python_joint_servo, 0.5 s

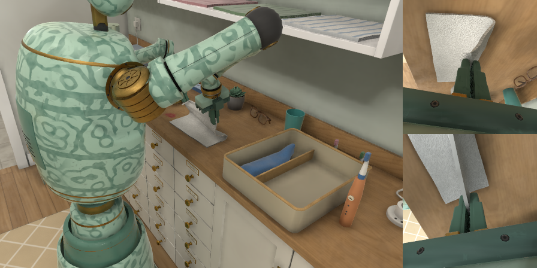R joints 132 22 -130 125 -113 55 1, 432 -83 95, 25 12 -96, 97 -9 24, 3. L joints 59 46 -49 127 102 -104 8, 441 127 99, 20 -40 -89, 98 2 21, 3. Torso joints 279. Base. Camera -200 -855 600, 52 70 -49, 81 -58 3
right.servo_j([2.298, 0.392, -2.272, 2.190, -1.965, 0.959, 0.024])
right.gripper.move(0.003)
left.servo_j([1.026, 0.795, -0.862, 2.215, 1.788, -1.813, 0.147])
left.gripper.move(0.003)
torso.move(0.279)
base.move(0.000, 0.000, 0.000)

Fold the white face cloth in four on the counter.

right.servo_j([2.245, 0.310, -2.306, 2.300, -2.242, 1.033, 0.307])
right.gripper.move(0.005)
left.servo_j([0.888, 0.829, -0.886, 2.352, 1.588, -1.799, 0.201])
left.gripper.move(0.002)
